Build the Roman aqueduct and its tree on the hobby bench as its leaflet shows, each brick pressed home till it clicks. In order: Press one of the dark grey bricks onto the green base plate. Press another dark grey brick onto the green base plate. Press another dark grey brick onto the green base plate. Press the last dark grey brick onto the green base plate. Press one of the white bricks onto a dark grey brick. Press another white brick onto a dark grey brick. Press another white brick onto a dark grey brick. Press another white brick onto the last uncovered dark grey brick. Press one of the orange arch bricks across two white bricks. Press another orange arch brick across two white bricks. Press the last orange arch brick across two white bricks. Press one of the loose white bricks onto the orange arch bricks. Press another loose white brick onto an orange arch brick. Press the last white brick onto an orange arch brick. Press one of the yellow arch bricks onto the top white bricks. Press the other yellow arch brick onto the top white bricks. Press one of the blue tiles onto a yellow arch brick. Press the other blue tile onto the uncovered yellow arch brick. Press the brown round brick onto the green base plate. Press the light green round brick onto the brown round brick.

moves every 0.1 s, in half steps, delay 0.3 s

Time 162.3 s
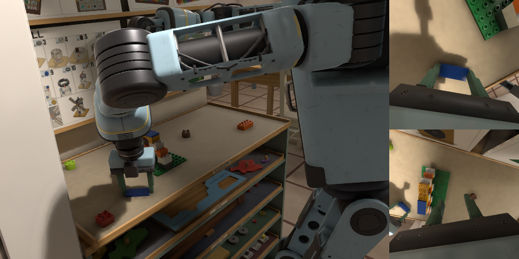C524 R459581516500600500526500597047e527527551 L457628435499599517600500506063e478530366

hold
hold
hold
R502502501 L500498500
R515516507500506500500 L500480500e499482497
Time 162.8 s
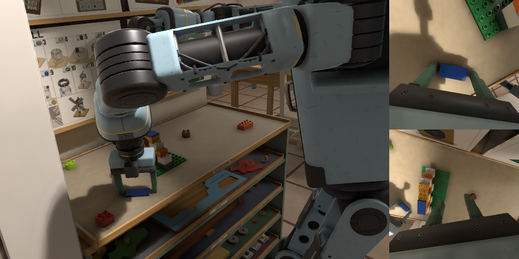C524 R459581516500600500526500597047e527527551 L457628435499599517600500506079e478530366

R528532511502514501500 L498462499e499470493
R535538514504524502500 L498464499500492500500
R535540514505530503500 L502478501498482499468
R534540513506532505500 L500488500497472501500
R535538514506534505500 L498494499497468501500
R535538514506534505500 L498496499496464498500
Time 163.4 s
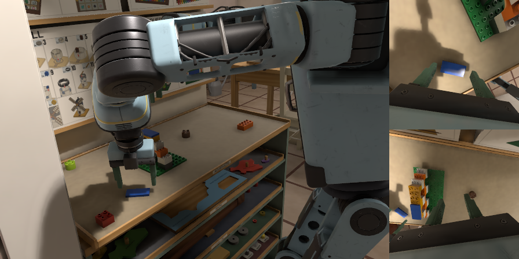C524 R465588518499600503539498592047e531530555 L457622435498599516599500510078e477525365

R535538514505532504500 L500494500498464499500
R535540516504534506500 L500494500497464501500e498488508
R534538513506534507500 L501496498497464501500
R534538513506532507500 L501496498499464502500
R535540514504532506500 L499496497499464502500
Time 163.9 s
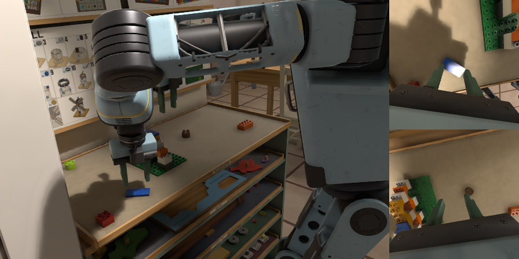C524 R474599522495600509566496575047e538535561 L457620435493599513591501542047e477523366

R537540515504532506500 L500494500499464502500
R537540515504530506500 L502496501501464503500
R532536512502518505500 L500496500500464504500e498492508
R524526509501508503500 L501496498501464503500
R513514506 L502494501501464503500
